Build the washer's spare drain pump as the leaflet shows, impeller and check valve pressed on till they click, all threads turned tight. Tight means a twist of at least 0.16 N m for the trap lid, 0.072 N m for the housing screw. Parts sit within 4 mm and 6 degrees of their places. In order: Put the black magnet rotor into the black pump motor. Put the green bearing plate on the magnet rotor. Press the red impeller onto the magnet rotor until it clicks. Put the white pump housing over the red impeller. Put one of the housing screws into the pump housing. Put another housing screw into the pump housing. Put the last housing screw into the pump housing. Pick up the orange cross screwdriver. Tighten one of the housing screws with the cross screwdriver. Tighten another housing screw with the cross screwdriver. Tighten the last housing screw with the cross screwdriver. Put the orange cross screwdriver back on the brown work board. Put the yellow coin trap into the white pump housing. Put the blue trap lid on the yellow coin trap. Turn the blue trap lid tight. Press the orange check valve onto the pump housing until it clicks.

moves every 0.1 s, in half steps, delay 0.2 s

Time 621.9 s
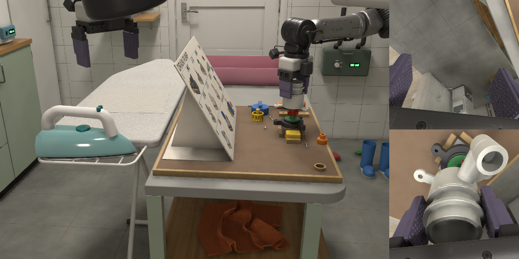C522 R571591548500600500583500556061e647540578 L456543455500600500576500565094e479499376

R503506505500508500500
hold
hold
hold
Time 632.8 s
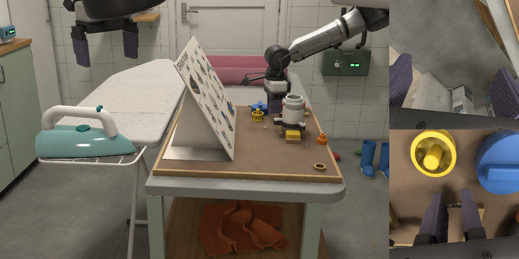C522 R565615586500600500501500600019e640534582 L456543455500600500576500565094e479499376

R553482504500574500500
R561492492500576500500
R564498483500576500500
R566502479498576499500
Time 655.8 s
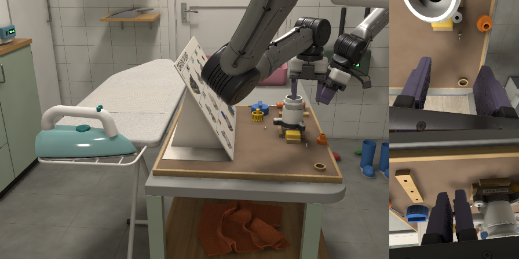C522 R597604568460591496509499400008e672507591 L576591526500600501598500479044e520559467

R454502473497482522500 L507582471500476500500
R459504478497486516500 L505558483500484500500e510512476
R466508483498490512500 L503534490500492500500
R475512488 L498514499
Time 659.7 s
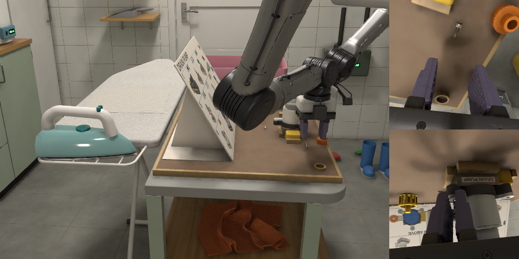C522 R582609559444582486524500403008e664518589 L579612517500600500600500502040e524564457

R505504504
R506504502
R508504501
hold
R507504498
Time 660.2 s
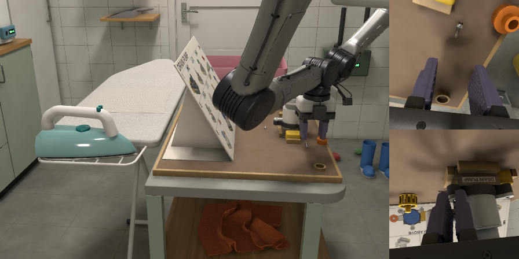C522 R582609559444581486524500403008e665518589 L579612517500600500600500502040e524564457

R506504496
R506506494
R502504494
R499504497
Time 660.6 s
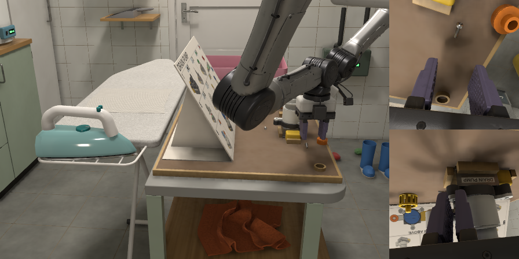C522 R582609559444581486524500403008e666518589 L579612518500600500600500502040e524564457

R495504496
hold
R494504500
R500502500
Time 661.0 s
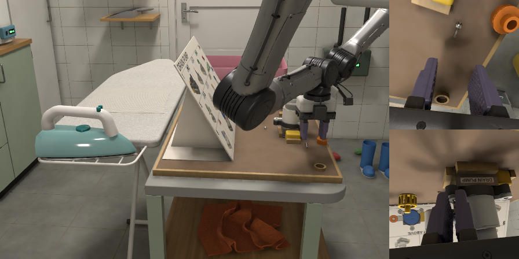C522 R582609558444582486524500403008e664518589 L579612517500600500600500502040e524564457

hold
R503502499
R500504500
R500504500
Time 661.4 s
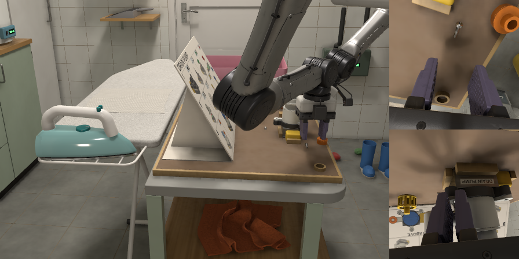C522 R582610558444582486524500403008e664518589 L579612517500600500600500502040e524564457

R500504500
R500504500
R500506500
R500506500500500500500
hold
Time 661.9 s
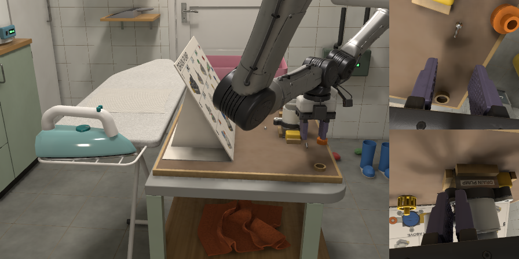C522 R582610558444582486524500403008e664519588 L579612517500600500600500502040e524564457

hold
R500504500500500500500
hold
R500500500
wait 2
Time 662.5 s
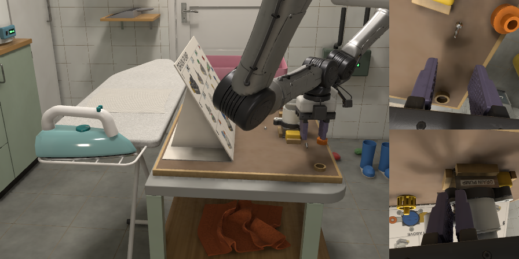C522 R582610558443581486524500403008e665519588 L579612517500600500600500502040e524564457

hold
hold
R500500500500500500510
R500500500500500500509
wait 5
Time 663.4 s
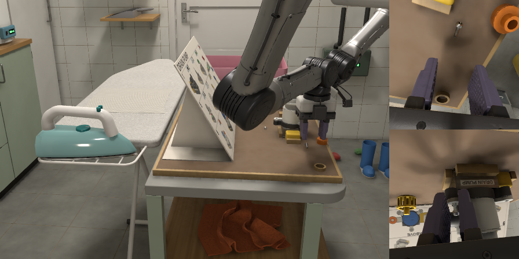C522 R582610558443581486524500403017e665519588 L579612517500600500600500502040e524564457

R502494501
R504486501500500500515
R509474505
R512462508
R512460508
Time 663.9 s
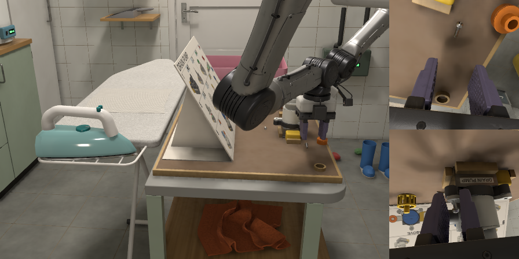C522 R582609558443581486524500403017e665518589 L579612517500600500600500502040e524564457

R510468507
R505482504
hold
hold
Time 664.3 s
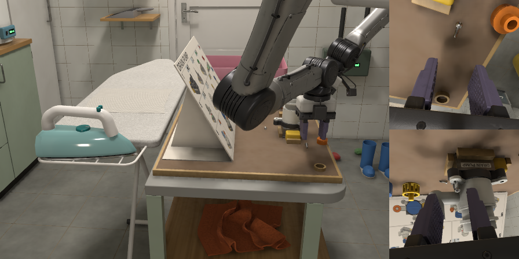C522 R585601560444581486524500403032e669511591 L579612517500600500600500502040e524564457

hold
R499502502501502498468
R500504506501504496500
R500508513501506492500
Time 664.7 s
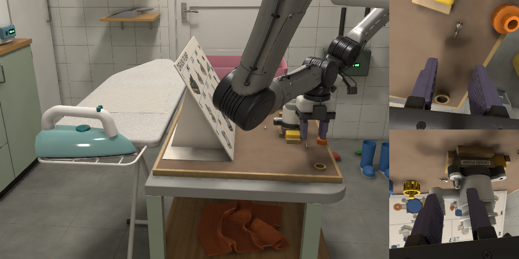C522 R585600560444582486524500403032e669511591 L579612517500600500600500502040e524564457

R501510517502508488500
R500510519504510489500
R499510516504510489500
R496508511501506490500
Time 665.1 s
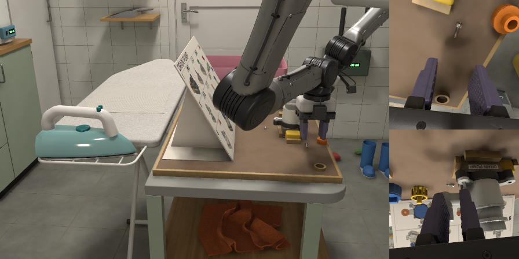C522 R585602564449586490518500402008e667511591 L579612517500600500600500502040e524564457

R491504508500504494500
R489502503
R488502498
R490500497
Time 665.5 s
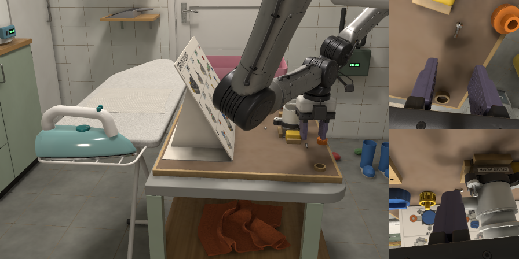C522 R583603565453588493514500401000e663511592 L579612517500600500600500502040e524564457

R494500498
R496500499
R496500501
R494500500
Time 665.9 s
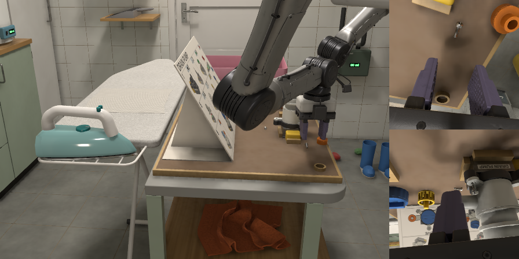C522 R581604565453588493515500401000e662511592 L579612517500600500600500502040e524564457

hold
R496500499
hold
hold
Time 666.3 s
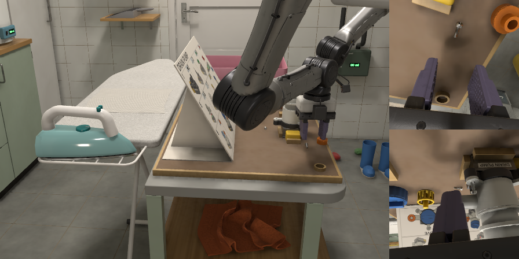C522 R581604565453588493515500401000e661512593 L579612517500600500600500502040e524564457

hold
hold
R498500499
hold
R498500499
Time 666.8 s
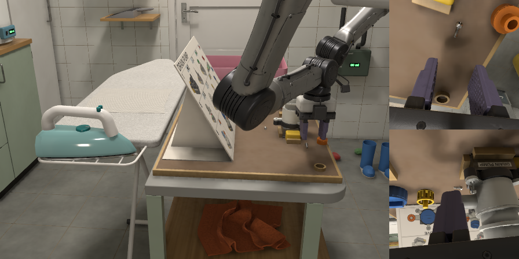C522 R580604565453588493515500401000e661512593 L579612517500600500600500502040e524564457

hold
R498500499
hold
hold
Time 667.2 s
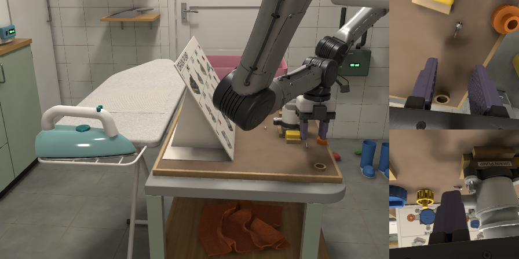C522 R580604565453588493515500401000e660512593 L579612517500600500600500502040e524564457

hold
R506500502
R512500502501500498513
R518502502501498498500
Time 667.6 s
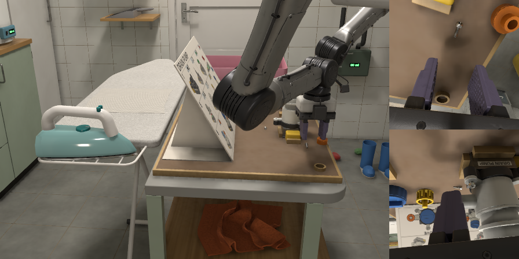C522 R580604565453588493515500401000e661512593 L579612517500600500600500502040e524564457

R519504500499494497500
R514506494496490494500
R505506491493486489500
R499508489491484489500
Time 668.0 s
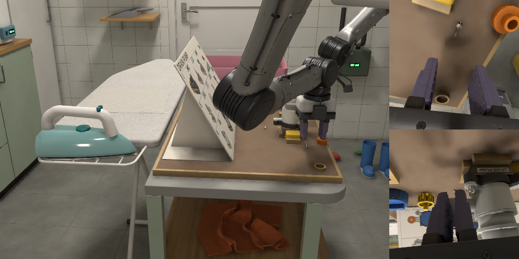C522 R584604565455589491517499402013e661510593 L579612517500600500600500502040e524564457

R499510489491482489500
R502510488492482487500
R499510489494484487500
R498508493494486492500e434470510
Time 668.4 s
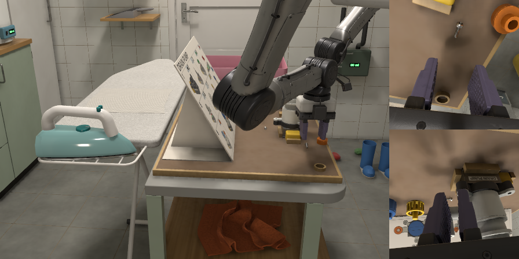C522 R584606562464591480529491405013e649504597 L579612517500600500600500502040e524564457

R501504496496490494500e448476506
hold
hold
R501500498
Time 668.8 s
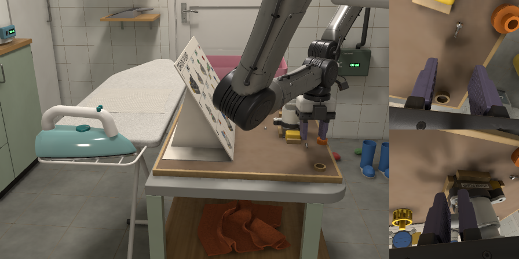C522 R584607561472592474537485408013e639499598 L579612517500600500600500502040e524564457

hold
hold
R506492502
R514484509500500500537
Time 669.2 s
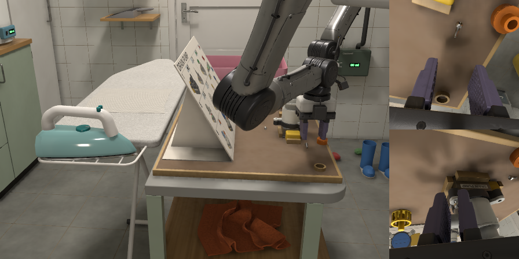C522 R584607561472592474536485408013e639499598 L579612517500600500600500502040e524564457

R521476519501506498500
R521472526501518498500
R514480534501536496500
R507492542502554494500
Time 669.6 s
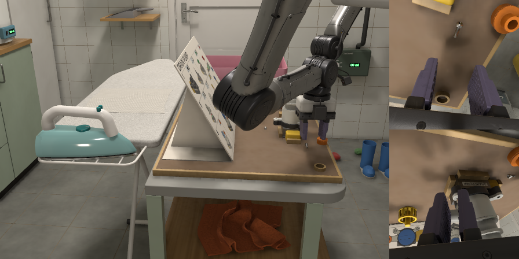C522 R588603565471593476531485406021e645495599 L579612517500600500600500502040e524564457

R497500547502568492500
R494504551502576492500
R492508552502578492500
R492508552501578492500
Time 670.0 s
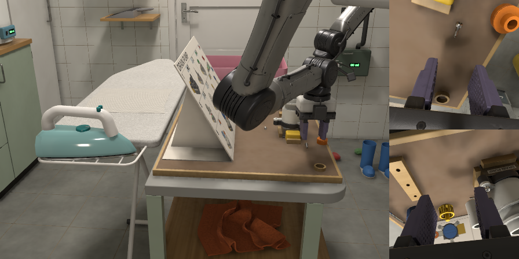C522 R588602574469595492484486402050e659502596 L579612517500600500600500502040e524564457

R490506549501578492500e501526492
R489504549498578493500e491520495
R483504545498578493500e482522496
R478502541496578492500e473522498
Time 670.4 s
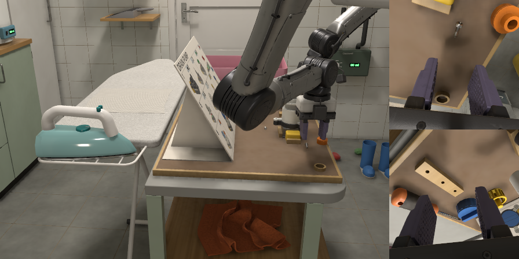C522 R586603585475596509432489428050e660508594 L579612517500600500600500502040e524564457

R475502538494578494500e467522498
R475500538494578494500e467518498
R476500536493576496500e465518497
R474500536492576498500e463516499
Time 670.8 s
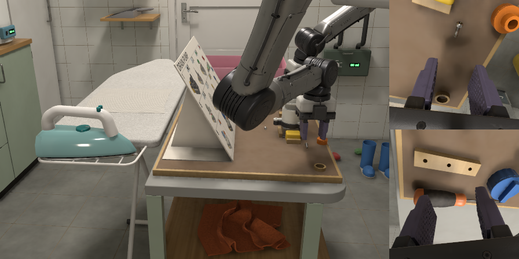C522 R581604594488598516403492478050e653512593 L579612517500600500600500502040e524564457

R474502536492578498500
R472502535492578498500
R469506530492578499500
R467508525493578502500
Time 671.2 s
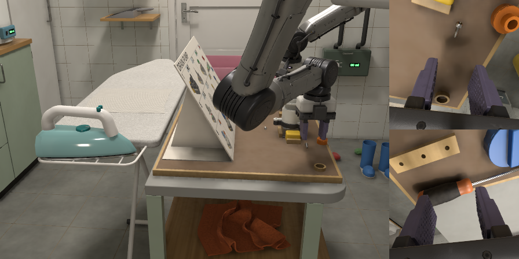C522 R575604602500599514407495536050e645516593 L579612517500600500600500502040e524565457

R464510522492576504500
R462514519492576504500
R460514519494578504500
R459514516494576506500
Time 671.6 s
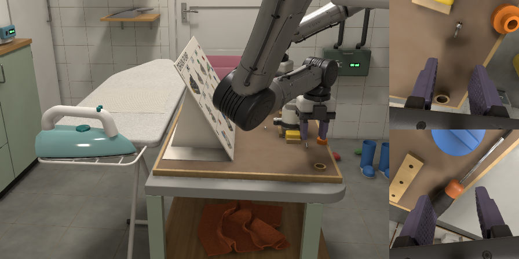C522 R567607607504600506442497582050e636522590 L579612517500600500600500502040e524565457

R461514517496574507500
R463512518496568505500
R473510512498552506500
R483506507499532504500
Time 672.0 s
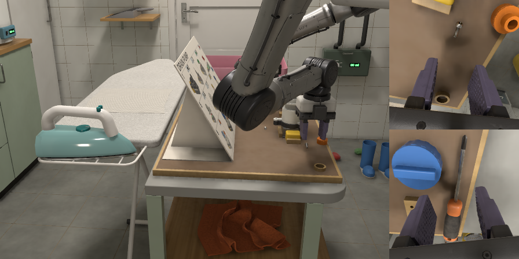C522 R559609611502600500494500600050e626526586 L579612517500600500600500502040e524565457

R492504504499516502500
hold
hold
hold
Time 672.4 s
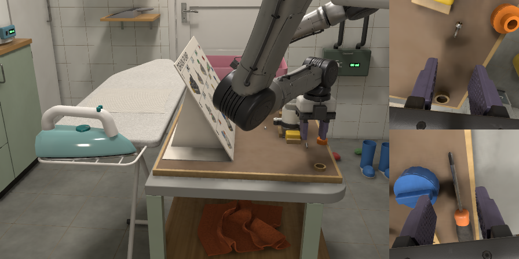C522 R556610611500600499510501599050e624527585 L579612517500600500600500502040e524565457

L499506504500502500477
L499512510500504500500
L498520518500508500500
L496526524500512500500
L496530524500512500500
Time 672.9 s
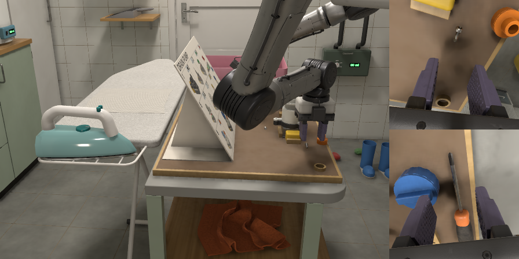C522 R556610611500600500510500600050e624527585 L579615519500600500600500498029e524564458

L496530520500510500500
L498526512
L498522506
L499516502500502500500
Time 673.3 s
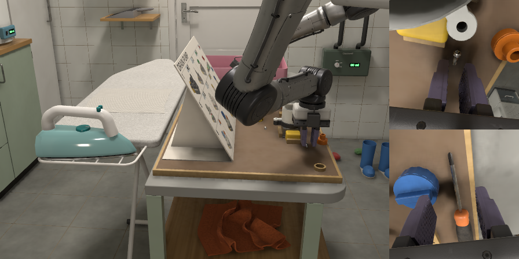C522 R556610612500600500510500600050e624527585 L578621524500600500600500491017e526564462

L500510500
hold
hold
L500500500500500500483
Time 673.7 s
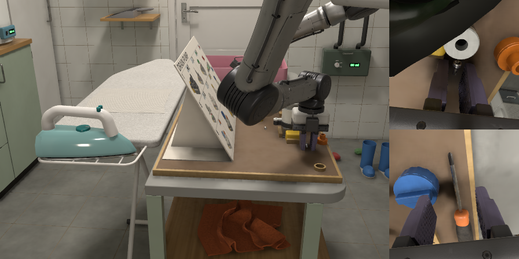C522 R556610611500600500510500600050e624527585 L578623524500600500600500490017e527564462

hold
hold
hold
hold
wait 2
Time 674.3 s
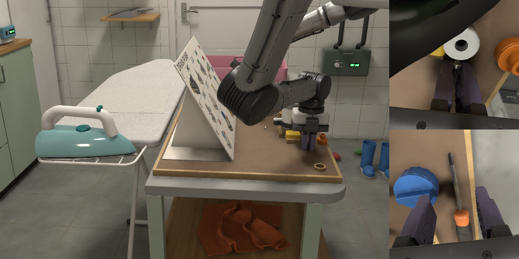C522 R556610611500600500510500600050e624527585 L578623524500600500600500490008e527564462

hold
L501492498500498500500
L499484496500494500500
L495480484500484500500
L492480472500470500500
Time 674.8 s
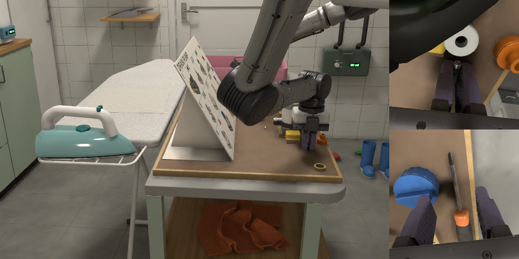C522 R556610612500600500510500600050e624527585 L578622524500600500600500492008e526564462

L489486456500454500500
L487496443500442500500
L485506441500438500500e502516427
L485512447500444500500
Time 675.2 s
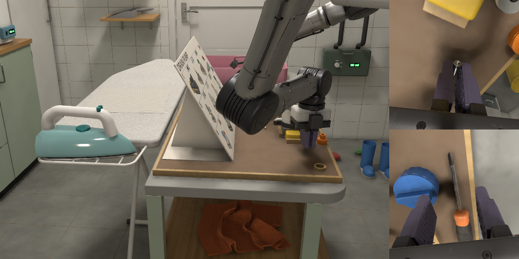C522 R556610612500600500510500600050e624527585 L575619515500600500597500524008e526567450

L489516463500458500500
L493520477500474500500
L497516491
L499510497499498502500
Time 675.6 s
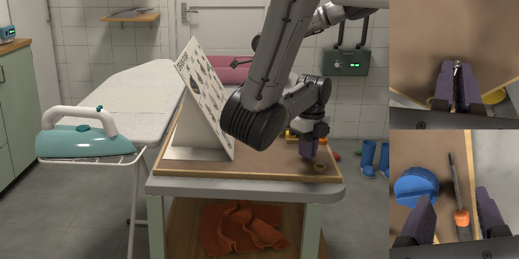C522 R556610611500600499510501600050e624527585 L573622506500600500584500554008e527569439

hold
L502502501500500500500
hold
hold
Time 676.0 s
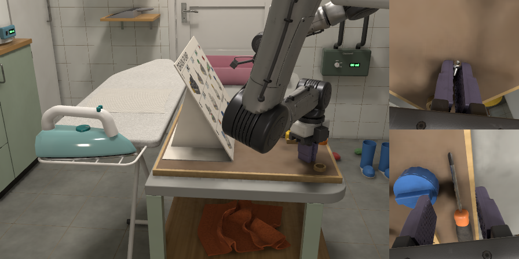C522 R556610611500600500510500600050e624527585 L573623506500600500584500555008e528569438

L500500500500500500510
L500500500500500500508
hold
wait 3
L500498500
